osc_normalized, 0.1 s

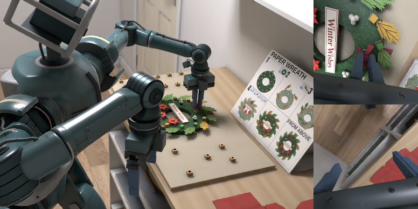R 363 -235 1150, 0 0 -100, 0 100 0, 110. L 330 536 911, 0 0 -100, 79 61 0, 12. Base. Camera 606 -987 1778, -24 83 -50, 95 30 3

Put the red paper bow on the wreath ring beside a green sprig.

[0.000, 0.000, 0.000, 0.000, 0.000, 0.000, -1.00, 0.003, -0.002, -0.012, 0.000, 0.000, 0.000, 0.79, 0.000, 0.000, 0.000]
